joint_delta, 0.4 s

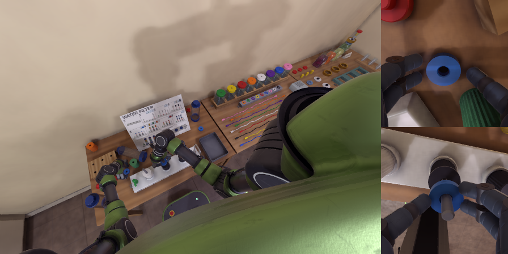R joints -26 -2 100 37 -90 104, 389 1 168, -1 -4 -100, 27 -96 4, 31, tips 0 -24 145, 12 24 146, -12 25 146. L joints 11 1 70 36 -44 120, 496 253 18, 0 0 -100, 87 -49 0, 50, tips 0 34 146, 12 -33 147, -12 -33 147. Torso joints 841. Base. Camera 93 -30 1010, 45 -23 -86, -45 -89 0

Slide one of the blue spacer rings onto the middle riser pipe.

R500500434502554459486t500511497i500490497m500489497 L500500500500500500499t500500500i500500500m500500499 B500500500
